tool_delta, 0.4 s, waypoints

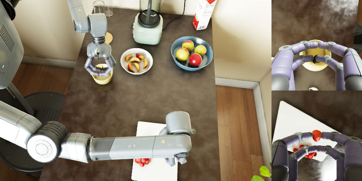R 162 1001 301, 1 100 -5, 39 -5 -92, 18, tips 23 -19 156, 22 19 156, -22 7 157, -22 -7 157. L -153 1007 701, -2 93 -38, -100 0 5, 0, tips 22 10 156, 22 -6 156, -22 -18 156, -22 5 156. Camera 1068, 2 86 52, 100 -2 0

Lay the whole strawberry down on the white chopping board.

R500500500500500500485t499505497i504492496m500491495r500509495 L496501509500500500501t500499499i500502499m500503499r500497498
